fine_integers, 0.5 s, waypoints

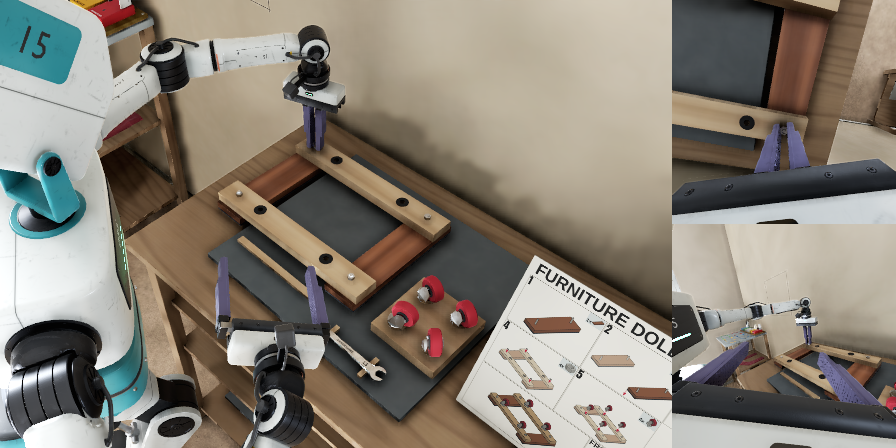R 353 -68 255, 15 99 -7, 94 -16 -29, 128. L 574 437 61, 0 0 -100, -74 68 0, 12. Base. Camera 247 -741 1076, 21 65 -73, 95 -30 1
35291,-6792,25497,-14864,-9332,-10682,12800,57432,43689,6098,12625,-28761,61,1209,0,0,0

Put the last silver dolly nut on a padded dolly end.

35317,-6776,25483,-14869,-9332,-10678,12800,57582,43870,6083,2158,-31360,-2,2709,6,-4,-5
